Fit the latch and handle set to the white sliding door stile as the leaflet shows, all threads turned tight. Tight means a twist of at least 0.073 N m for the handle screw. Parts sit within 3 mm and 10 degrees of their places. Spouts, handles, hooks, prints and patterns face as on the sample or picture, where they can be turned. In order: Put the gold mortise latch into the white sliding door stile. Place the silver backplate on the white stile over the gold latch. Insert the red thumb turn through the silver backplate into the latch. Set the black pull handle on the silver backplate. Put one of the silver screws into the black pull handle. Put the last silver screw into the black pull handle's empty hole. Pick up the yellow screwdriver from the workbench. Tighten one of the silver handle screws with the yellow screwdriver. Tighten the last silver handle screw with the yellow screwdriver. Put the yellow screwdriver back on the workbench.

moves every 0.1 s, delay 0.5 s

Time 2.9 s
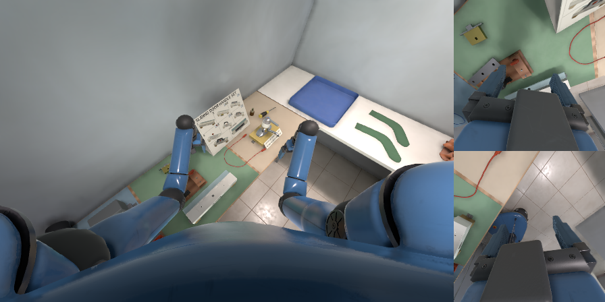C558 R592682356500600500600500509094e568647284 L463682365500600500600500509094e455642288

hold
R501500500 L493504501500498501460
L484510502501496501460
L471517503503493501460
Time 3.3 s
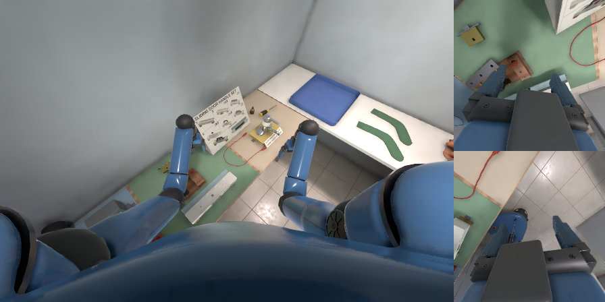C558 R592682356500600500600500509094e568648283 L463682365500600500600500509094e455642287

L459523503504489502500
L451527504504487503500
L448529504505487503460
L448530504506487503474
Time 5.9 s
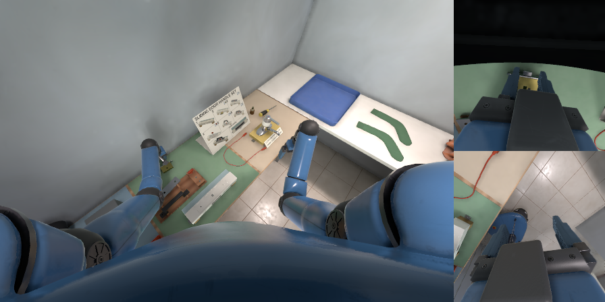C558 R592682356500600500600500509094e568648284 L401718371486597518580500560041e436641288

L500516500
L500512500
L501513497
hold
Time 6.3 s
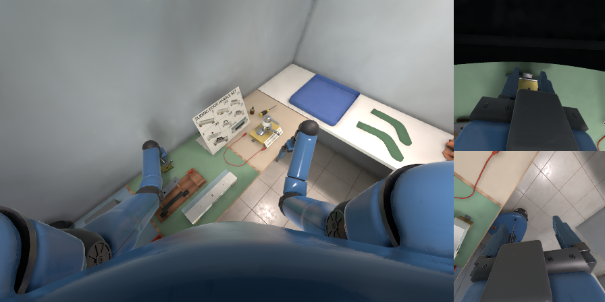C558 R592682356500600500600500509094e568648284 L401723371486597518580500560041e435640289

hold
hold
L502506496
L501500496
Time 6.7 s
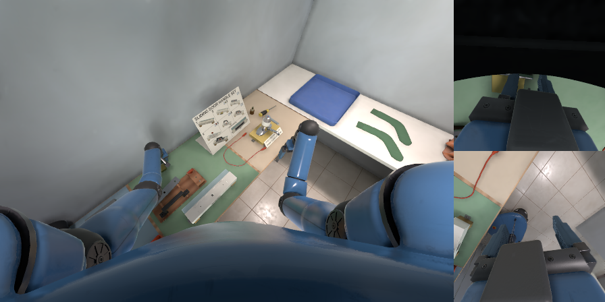C558 R592682356500600500600500509094e567648285 L400726373485597518580501560041e433638294

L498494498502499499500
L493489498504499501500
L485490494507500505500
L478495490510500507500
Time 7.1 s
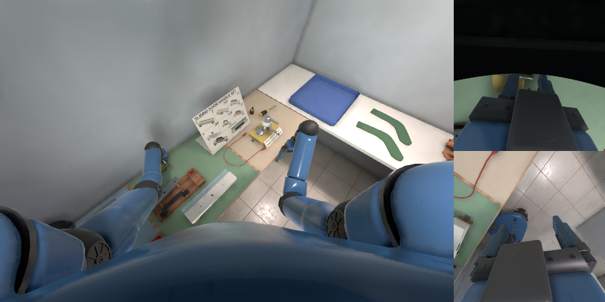C558 R592682356500600500600500509094e567648284 L400726373485597518580502560041e433637294

L480502491509499507500
L486508495506499505500
L493511498503500502500
L498509500
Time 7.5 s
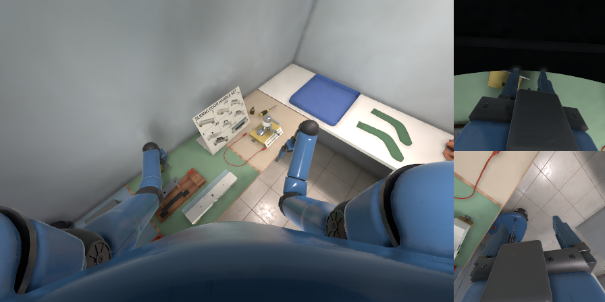C558 R592682356500600500600500509094e568648283 L397723370482596522579501561041e435642286

L500506501
L501506499500500500500
hold
hold
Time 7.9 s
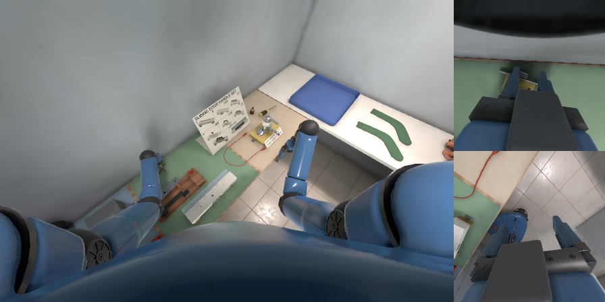C558 R592682356500600500600500509094e568648284 L391726368475592532579500561041e436644281

L504506496
L509506493
L512506490
L513506489
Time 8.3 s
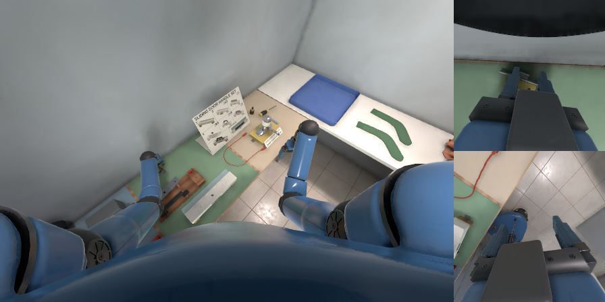C558 R592682356500600500600500509094e567648284 L390726368474591532579501561041e435644281

L513506488
L513506488
L512506489
L510506491
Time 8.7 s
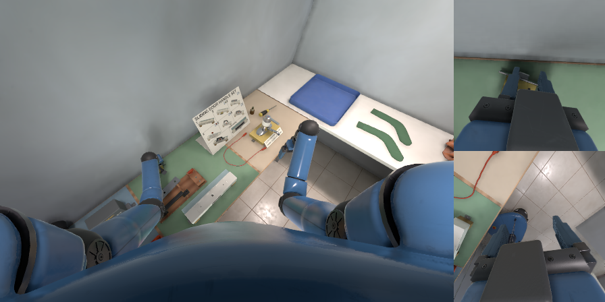C558 R592682356500600500600500509094e568648284 L392726367474591532579501561041e437645279

L507506494
hold
hold
hold
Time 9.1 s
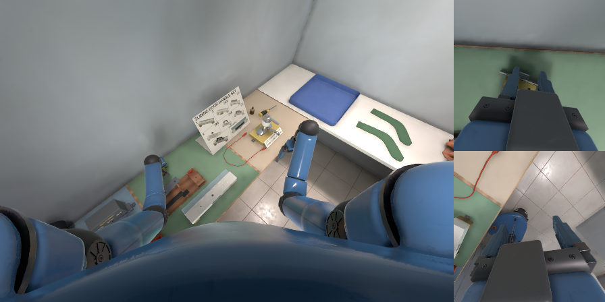C558 R592682356500600500600500509094e568648284 L397726363474591533579501561041e440648273

L502500498
L501495498498501498500
L497493501494505495500
L494496501489510493500
L494500501488512492500
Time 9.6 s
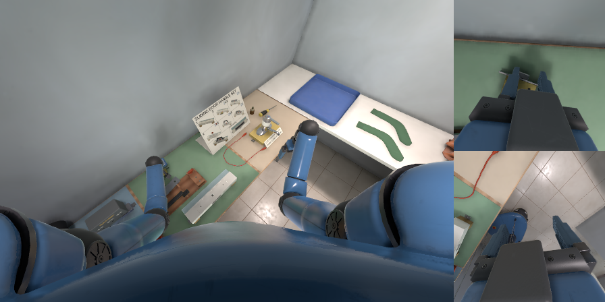C558 R592682356500600500600500509094e568648284 L399726361474591533579501561041e441649271

L494501501489510492500
L497500501493506495500
L499500500
hold
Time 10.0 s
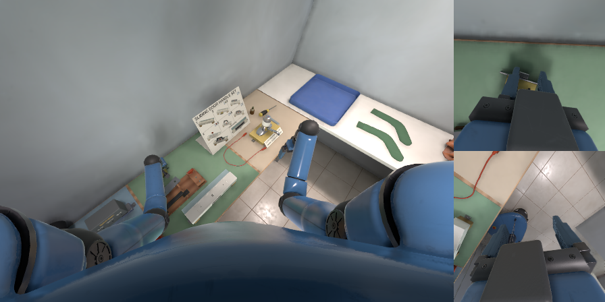C558 R592682356500600500600500509094e568648284 L399724360478593529581501559041e441648272

hold
hold
hold
L500505500498500499500
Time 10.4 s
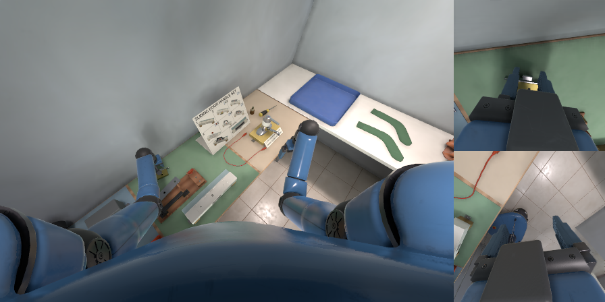C558 R592682356500600500600500509094e568648283 L397724361491598517589500546041e434644281

L501511499496499498500
L501512498495499497500
L501511498495499497500
L500506499
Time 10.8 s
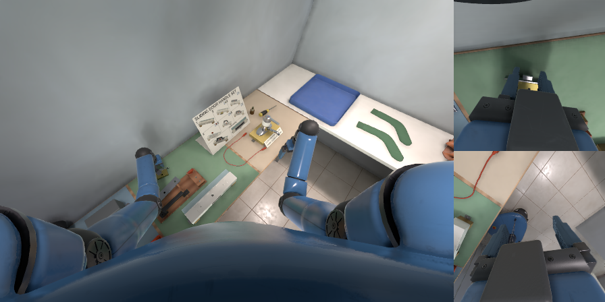C558 R592682356500600500600500509094e568648284 L397724361491598517589500546041e434644282

hold
hold
hold
hold
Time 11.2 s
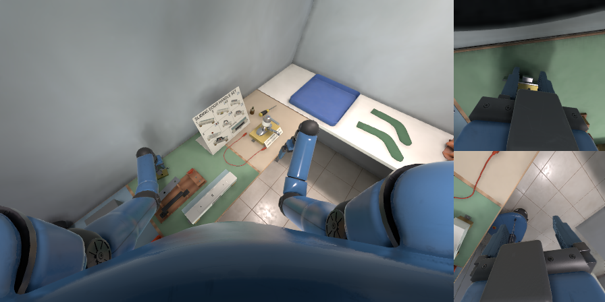C558 R592682356500600500600500509094e568648284 L397728360494599512588500547041e432641286

L500500500500500500473
hold
hold
hold
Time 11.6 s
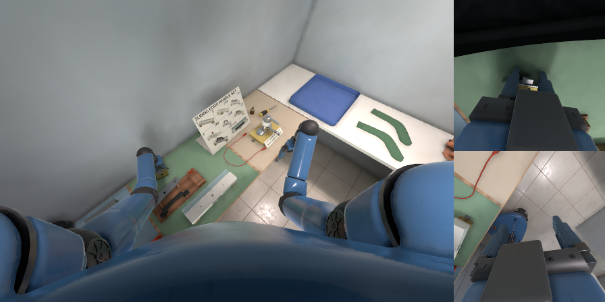C558 R592682356500600500600500509094e568648284 L397730360495599509588500547041e431640288

hold
hold
hold
hold
L501492499
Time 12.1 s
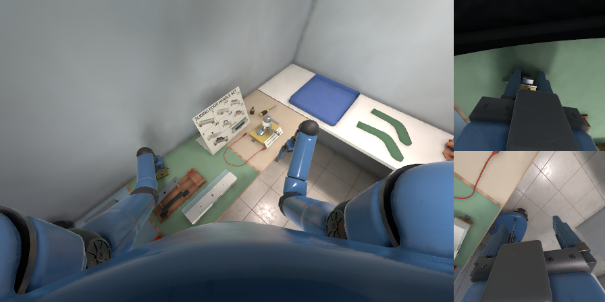C558 R592682356500600500600500509094e568648284 L397730360495599509588500547028e431640288

L502484498500501500500
L509478494499507500500
L519475488498514500500
L534476480497524500500
L545480473496532500500
L551484468496536499500
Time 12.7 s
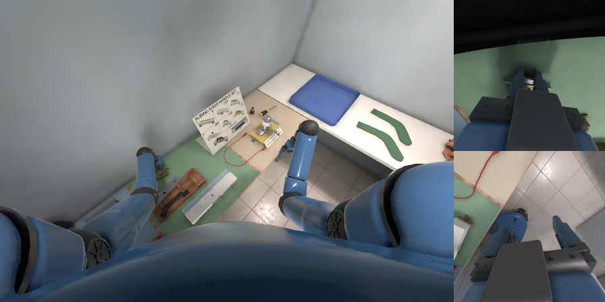C558 R592682356500600500600500509094e568648283 L397728360495599509588500547023e432641286

L553487467496538499500
L553489467496539498500
L553489467496539498500
L553489467497539497500
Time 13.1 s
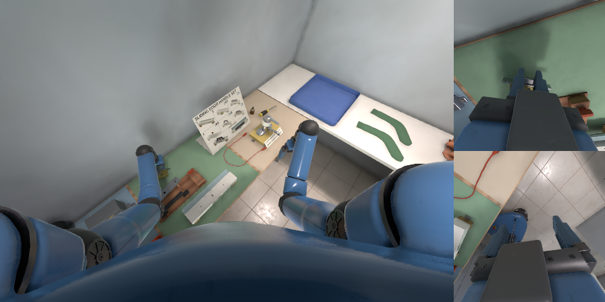C558 R592682356500600500600500509094e568648284 L406719355496600508596501528023e438646278

L553489468498538497500
L554489468498538496500
L554489467498539496500
L554489467498539495500
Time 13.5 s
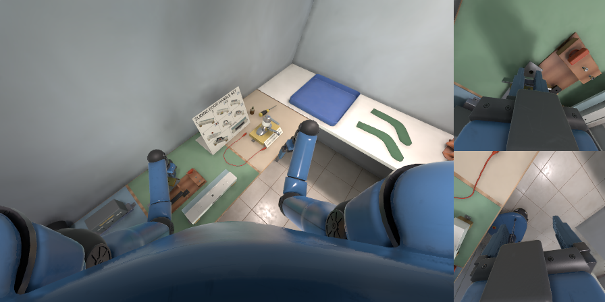C558 R592682356500600500600500509094e568648284 L428712341500600503596501472023e447651261

L553489467499539495500
L553489467499538494500
L553489467499538494500
L554488468500539494500
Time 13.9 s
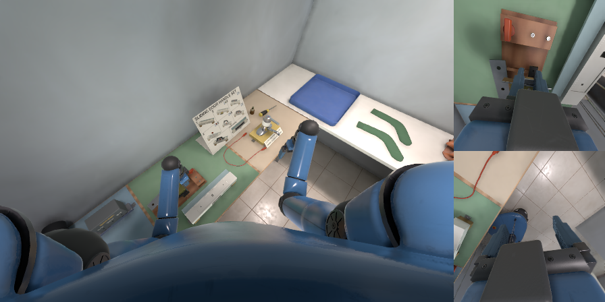C558 R592682356500600500600500509094e568648284 L451707327504600499566496425023e451653248

L553489468501538493500
L548493471501534493500
L541498475500530493500
L532509482500524494500
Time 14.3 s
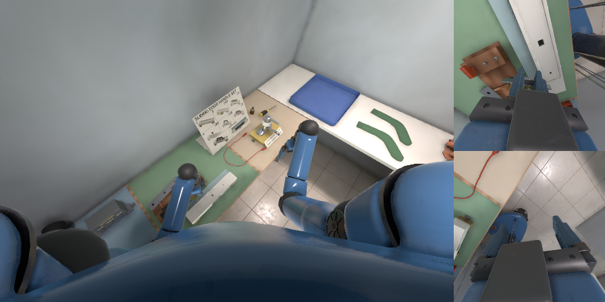C558 R592682356500600500600500509094e568648284 L474702312508599494513493401023e449652239

L522522489501518496500
L513535495501512497500
L505543499500507498500
L500536502500504499500
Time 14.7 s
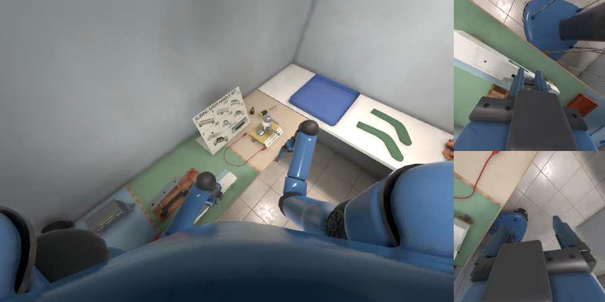C558 R592682356500600500600500509094e568648284 L495698298511599489459495409023e446652238

L498523503
L498511501
L499503500
hold
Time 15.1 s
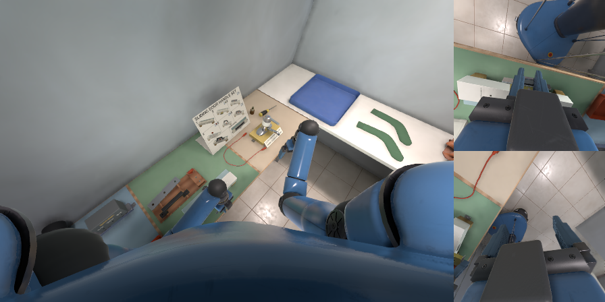C558 R592682356500600500600500509094e568648284 L506707293514598486434499425023e446652240

hold
L499499501
L498499502
L497500502501499499500
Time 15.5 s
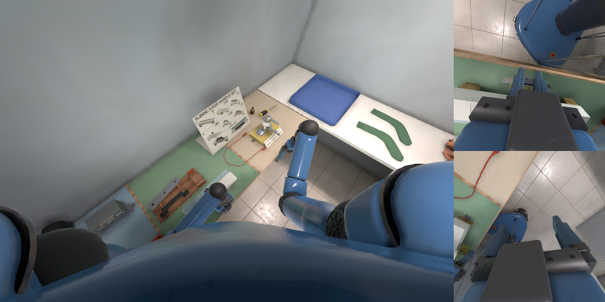C558 R592682356500600500600500509094e568648284 L505718293515598485431499427023e447652240

L497500503
L497499503500500500500
L498499502
L499499502
L500498502
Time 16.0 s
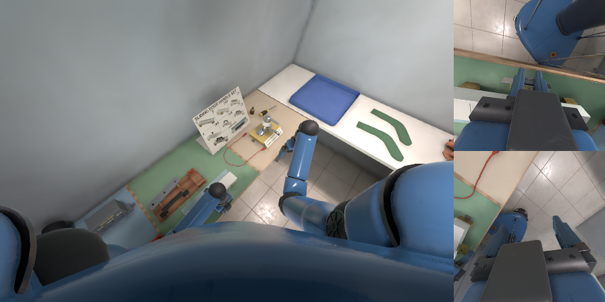C558 R592682356500600500600500509094e568648284 L505718294514598486431499427023e447652240

L500498502501500501500
L500498502
L499499502503501502500
L498501502504502504500
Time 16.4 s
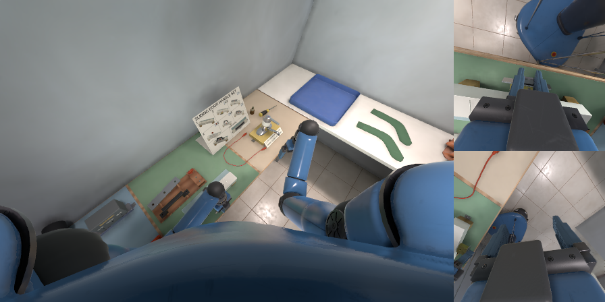C558 R592682356500600500600500509094e568648284 L504718295515598486432500427023e447652240

L497502502504502504500
L496502503504501503500
L495502503503501503500
L495502503502501503500
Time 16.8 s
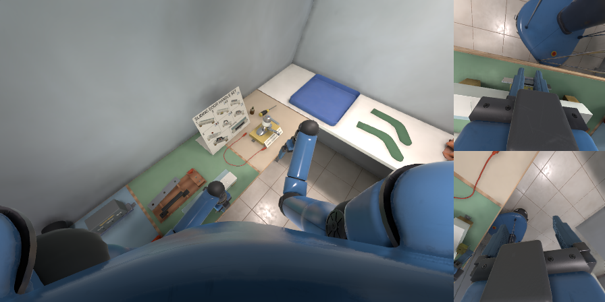C558 R592682356500600500600500509094e568648284 L504718295515598486432500427023e447652240

L495501503
L495500503
L496500504
L496500504
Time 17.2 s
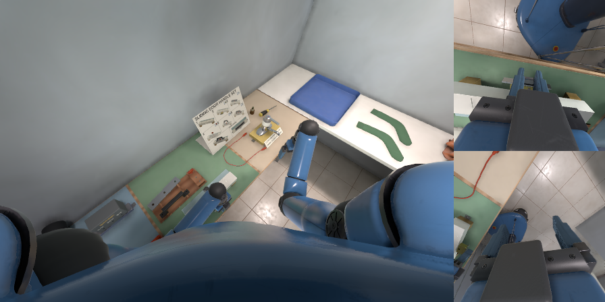C558 R592682356500600500600500509094e568648284 L502719297509599492430500428023e446652240

L496500504
L496500503
L496500503
L495500504
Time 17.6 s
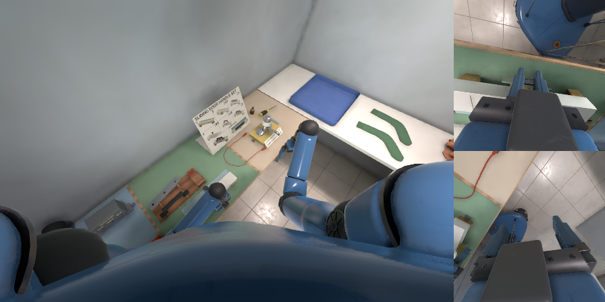C558 R592682356500600500600500509094e568648284 L500720298507599493430500429023e447652240

L496500504
L496500504500500500500
L496500504
L496500504
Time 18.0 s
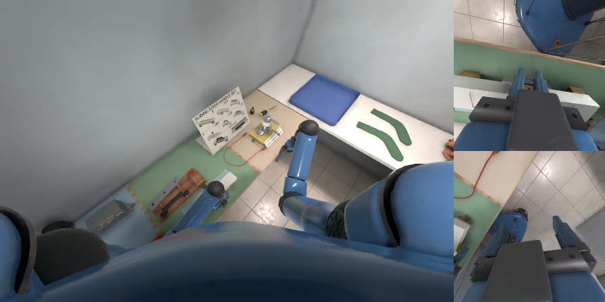C558 R592682356500600500600500509094e568648284 L499720300507599493430500429023e447652240

L496500503
L497500502
hold
hold
